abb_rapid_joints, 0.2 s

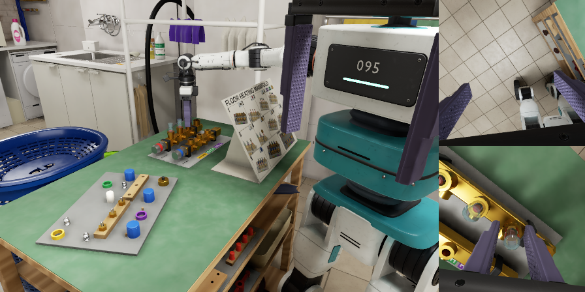R joints 113 111 -113 61 -96 85 166, 150 -772 879, 0 0 -100, -57 -82 0, 38. L joints 115 32 -81 79 -72 115 -127, 474 183 1207, 0 0 -100, 0 -100 0, 128. Torso joints 389. Base. Camera 737 354 1328, -51 -76 -41, -83 55 1
T_ROB_R: MoveAbsJ [113.0,111.3,-113.3,61.2,-96.4,84.5,166.4], vmax, fine, tool0;
T_ROB_R: g_MoveTo 38.0;
T_ROB_L: MoveAbsJ [115.2,31.5,-81.1,78.8,-71.6,115.1,-126.8], vmax, fine, tool0;
T_ROB_L: g_MoveTo 128.0;
Set_torso [388.7];
Set_base [0.0,0.0,0.0];

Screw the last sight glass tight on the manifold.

T_ROB_R: MoveAbsJ [112.4,111.2,-113.1,61.2,-96.0,84.3,161.2], vmax, fine, tool0;
Set_base [0.0,0.1,0.0];
